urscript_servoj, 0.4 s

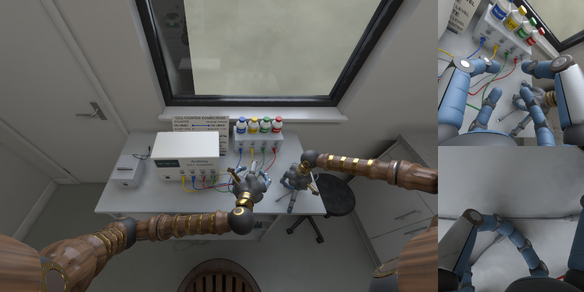R joints 64 76 -127 97 68 -56 -27, 566 -408 834, 0 0 -100, 32 95 0, 0, tips 0 -9 162, 142 0 161, 0 7 162, -140 0 162. L joints 37 29 -115 124 -35 -82 -112, 530 -152 1078, 88 -29 -39, 38 -10 92, 57, tips 0 38 178, 38 0 179, 0 -38 179, -38 0 179. Torso joints 515. Base. Head 0 50. Camera 113 -3 1755, 64 0 -77, 0 -100 0
servoj([1.1197, 1.3288, -2.2223, 1.6911, 1.1922, -0.9805, -0.4722]) # right
rq_move(255) # right
set_thumb([0.000, -0.009, 0.162]) # right
set_index([0.142, 0.000, 0.161]) # right
set_middle([0.000, 0.007, 0.162]) # right
set_ring([-0.140, 0.000, 0.162]) # right
servoj([0.6486, 0.5130, -2.0123, 2.1666, -0.6092, -1.4314, -1.9601]) # left
rq_move(181) # left
set_thumb([0.000, 0.038, 0.178]) # left
set_index([0.038, 0.000, 0.179]) # left
set_middle([0.000, -0.038, 0.179]) # left
set_ring([-0.038, 0.000, 0.179]) # left
set_torso([0.515])
set_base([0.000, 0.000, 0.0000])
set_head([0.0013, 0.8743])

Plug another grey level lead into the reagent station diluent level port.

servoj([1.1292, 1.3506, -2.2088, 1.7230, 1.2023, -0.9977, -0.4654]) # right
set_thumb([0.000, -0.002, 0.159]) # right
set_index([0.128, 0.000, 0.170]) # right
set_middle([0.000, -0.002, 0.155]) # right
set_ring([-0.129, 0.000, 0.170]) # right
set_index([0.038, 0.000, 0.178]) # left
set_base([0.000, 0.000, 0.0003])
